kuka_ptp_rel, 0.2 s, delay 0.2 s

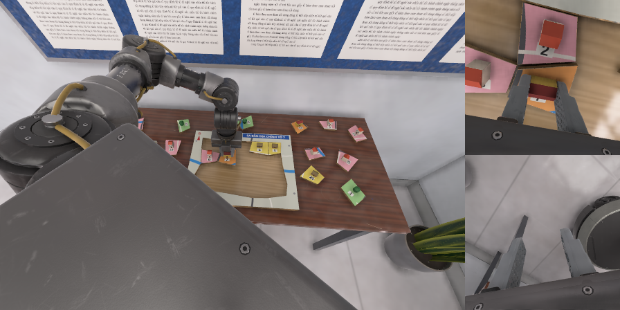R joints 96 71 -123 108 -63 -6 -141, 400 -498 882, 0 0 -100, -100 6 0, 44. L joints 70 50 -101 106 -68 -19 0, 426 343 801, 0 0 -100, 59 -81 0, 29. Torso joints 788. Base. Head 40 57. Camera 104 45 1470, 41 35 -84, 64 -77 0

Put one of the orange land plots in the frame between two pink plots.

R: PTP_REL {A1 -0.02, A2 -0.03, A3 0.00, A4 -0.08, A5 0.03, A6 0.04, A7 -0.05}
L: PTP_REL {A1 -0.10, A2 0.04, A3 -0.01, A4 -0.20, A5 0.13, A6 0.01, A7 -0.25}
L: GRIP(21.4)
